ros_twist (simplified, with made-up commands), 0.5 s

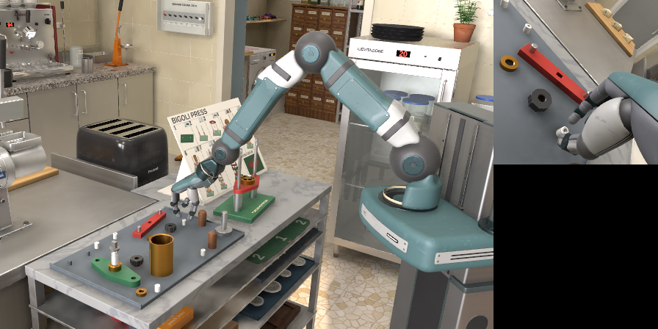R 546 -338 41, 0 1 -100, 80 -60 0, 8, tips 15 30 124, 15 63 125, 7 44 74. Base. Camera 754 992 670, -26 -91 -33, -96 26 6

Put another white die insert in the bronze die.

twist: {linear: {x: 0.001, y: -0.001, z: -0.019}, angular: {x: 0.00, y: 0.00, z: 0.00}}
gripper: {position: 0.005}
thumb: {thumb_x: 0.000, thumb_y: 0.008, thumb_z: 0.000}
index: {index_x: 0.001, index_y: -0.008, index_z: 0.000}
middle: {middle_x: 0.000, middle_y: 0.000, middle_z: 0.000}
cmd_vel: {linear: {x: 0.000, y: 0.000}, angular: {z: 0.000}}
